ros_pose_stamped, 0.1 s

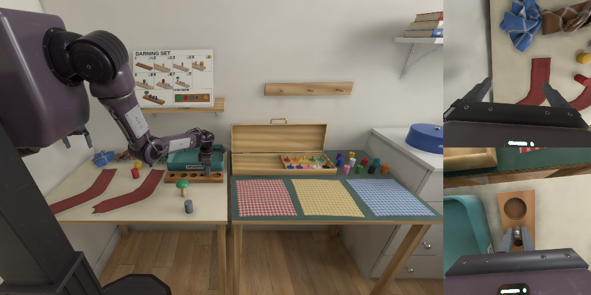R 458 -414 842, 0 0 -100, -100 0 0, 18. L 507 276 984, 0 0 -100, 0 -100 0, 110. Base. Camera -435 -520 1482, 88 3 -48, 2 -100 -2
right_pose: {position: {x: 0.4576, y: -0.4140, z: 0.8417}, orientation: {x: 0.708, y: -0.706, z: 0.000, w: 0.001}}
right_gripper: {position: 0.0185}
left_pose: {position: {x: 0.5070, y: 0.2755, z: 0.9841}, orientation: {x: -1.000, y: 0.000, z: 0.001, w: 0.001}}
left_gripper: {position: 0.1100}
base: {forward: 0.0000, left: 0.0000, turn_left: 0.000}

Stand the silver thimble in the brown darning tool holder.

right_pose: {position: {x: 0.4577, y: -0.4139, z: 0.8408}, orientation: {x: 0.708, y: -0.706, z: 0.000, w: 0.001}}
right_gripper: {position: 0.0324}
left_pose: {position: {x: 0.5072, y: 0.2755, z: 0.9841}, orientation: {x: -1.000, y: 0.000, z: 0.001, w: 0.001}}
base: {forward: 0.0001, left: 0.0000, turn_left: 0.000}
